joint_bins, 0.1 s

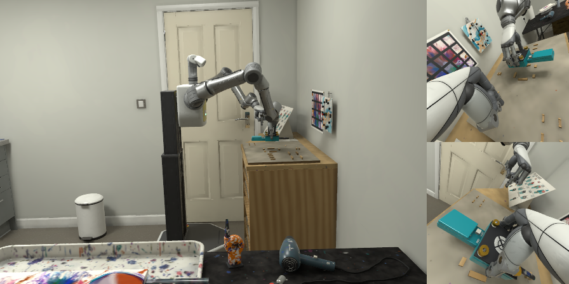R joints 108 40 -136 103 25 17 67, 576 -8 1000, -5 3 -100, 7 100 3, 86, tips 11 1 134, 26 104 137, 7 103 136, -10 103 132. L joints 104 85 -136 127 7 -4 85, 536 243 1053, 5 -14 -99, -69 71 -14, 0, tips 23 -48 87, 19 -51 134, 7 -47 80, -11 -43 71. Torso joints 796. Base. Camera 339 -2500 1437, -6 98 -18, 100 6 -4

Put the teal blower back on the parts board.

125 126 129 127 127 127 126 175 128 128 128 128 128 128 128 128 128 128 128 128 130 125 124 132 132 116 132 0 128 128 128 128 128 128 128 128 128 128 128 128 128 128 128 128
